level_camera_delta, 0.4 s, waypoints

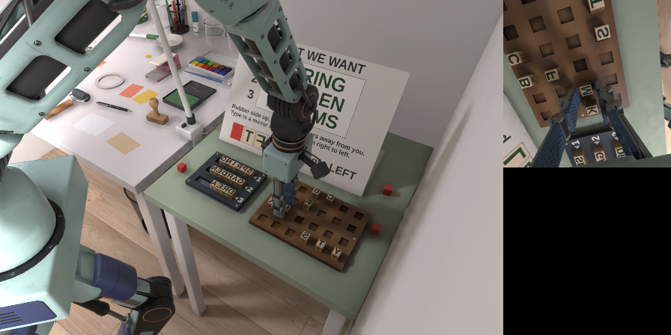R 69 632 512, 0 100 -1, -55 -1 -83, 28. Base. Camera 673, 0 71 70, 100 1 0

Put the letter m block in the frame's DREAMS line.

R500500499500500500472 B500500500
